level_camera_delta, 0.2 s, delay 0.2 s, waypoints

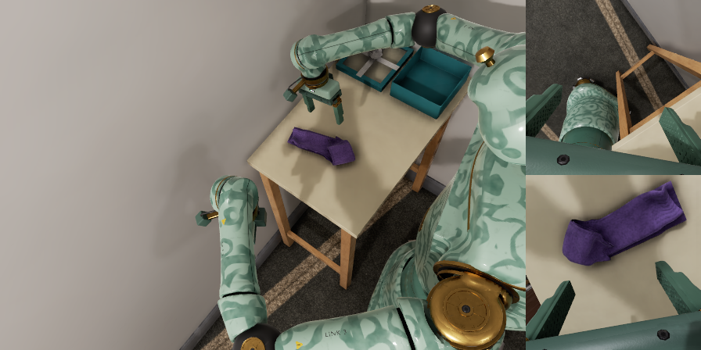R 18 1045 702, 14 97 -19, -74 23 63, 92. L -171 980 346, 0 100 0, 7 0 100, 110. Base. Camera 1161, -13 89 44, 99 15 0

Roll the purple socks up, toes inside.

R482487524517475516518 L500500500 B501500500
